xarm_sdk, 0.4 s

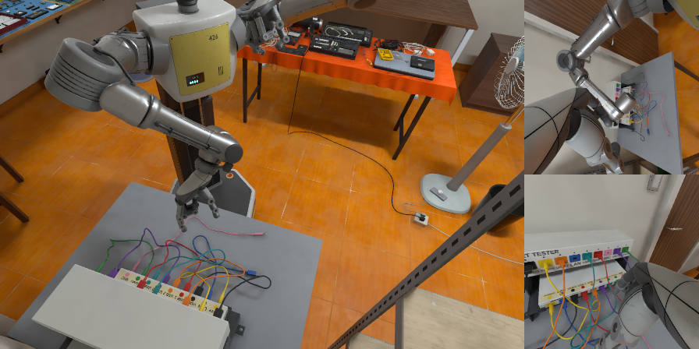R 561 -287 203, 44 -5 -90, -18 -98 -3, 54, tips 11 2 135, 16 98 135, 7 47 81, -11 43 71. L 445 32 567, 50 0 -86, 13 99 8, 17, tips 16 -27 122, 18 -74 123, 7 -47 80, -11 -43 71. Base. Camera 998 -435 923, -50 42 -76, 60 80 4
right.set_servo_cartesian([561.2, -286.9, 202.6, -178.1, -26.0, -11.3])
right.set_gripper_position(442)
right.move_thumb(10.6, 2.4, 135.4)
right.move_index(16.1, 98.1, 135.4)
right.move_middle(7.1, 47.0, 80.6)
right.move_ring(-11.1, 43.3, 70.8)
left.set_servo_cartesian([445.0, 32.3, 566.7, 174.9, 29.9, 170.0])
left.set_gripper_position(137)
left.move_thumb(15.9, -27.5, 122.0)
left.move_index(17.7, -73.7, 123.3)
left.move_middle(7.0, -47.1, 79.9)
left.move_ring(-10.7, -43.5, 71.0)
base.move(0.0, 0.0, 0.0)

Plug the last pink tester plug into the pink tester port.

right.set_servo_cartesian([562.8, -198.3, 164.7, -177.3, -25.8, 21.9])
right.set_gripper_position(474)
right.move_thumb(8.6, -9.6, 133.4)
right.move_index(16.2, 81.1, 124.0)
right.move_ring(-11.1, 43.4, 70.5)
left.set_servo_cartesian([445.5, 31.7, 566.5, 174.8, 29.9, 170.0])
left.set_gripper_position(138)
left.move_thumb(16.5, -27.9, 122.0)
left.move_index(17.5, -73.0, 123.3)
left.move_middle(6.6, -47.1, 79.5)
left.move_ring(-10.7, -43.7, 70.6)
